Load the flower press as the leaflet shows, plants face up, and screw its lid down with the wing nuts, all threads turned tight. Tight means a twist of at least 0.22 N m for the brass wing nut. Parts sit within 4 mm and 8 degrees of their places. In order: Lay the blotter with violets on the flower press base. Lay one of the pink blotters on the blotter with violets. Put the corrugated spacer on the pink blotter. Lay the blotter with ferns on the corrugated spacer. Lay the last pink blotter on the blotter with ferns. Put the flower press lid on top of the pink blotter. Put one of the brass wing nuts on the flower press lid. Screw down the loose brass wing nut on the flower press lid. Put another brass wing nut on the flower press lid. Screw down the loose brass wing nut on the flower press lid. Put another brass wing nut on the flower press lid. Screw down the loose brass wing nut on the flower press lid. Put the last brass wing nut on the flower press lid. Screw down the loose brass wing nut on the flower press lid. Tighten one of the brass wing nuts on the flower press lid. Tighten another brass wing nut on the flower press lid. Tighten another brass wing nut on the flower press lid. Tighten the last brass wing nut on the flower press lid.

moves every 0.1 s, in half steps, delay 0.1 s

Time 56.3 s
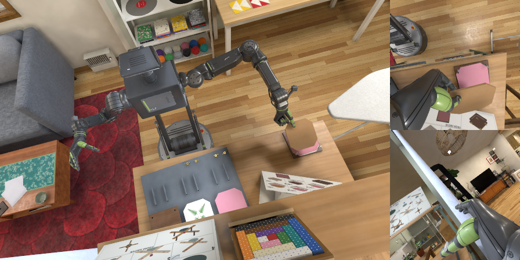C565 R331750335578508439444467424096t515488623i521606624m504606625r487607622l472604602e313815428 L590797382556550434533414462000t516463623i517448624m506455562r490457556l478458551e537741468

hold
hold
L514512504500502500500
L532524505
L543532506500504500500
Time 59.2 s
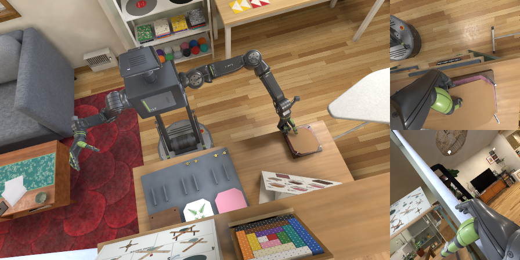C565 R332750335578508439444467424096t515488623i521606624m504606625r487607622l472604602e313815428 L600828385554550433532414461009t516471624i516436625m506456569r490459561l478461555e541749460

Lm500500502r500500502l500500502
L496498502m500500502r500500502l500500502
L491498508m500500502r500500502
L488498514m500500502l501500502
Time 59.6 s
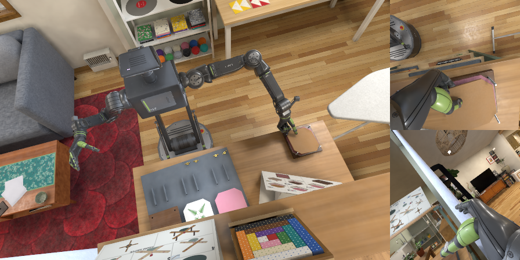C565 R332750335578508439444467424096t515488623i521606624m504606625r487607622l472604602e313815428 L600828386554550433532414461010t515471624i516436625m506456572r490459564l478461557e540748461

L485498514m500500502r500501501
L485496514l500500502
L487496515l500500501
L484496516
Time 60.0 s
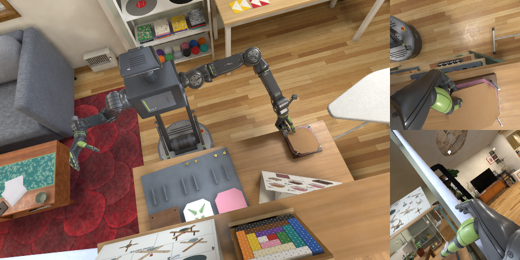C565 R332750335578508439444467424096t515488623i521606624m504606625r487607622l472604602e313815428 L597828389554550433532413461010t515471624i516436625m506456574r490460566l479461559e540746463

L483492518
L483482518e491486525
L488466514e489482524
L485450503t500498500e488476521
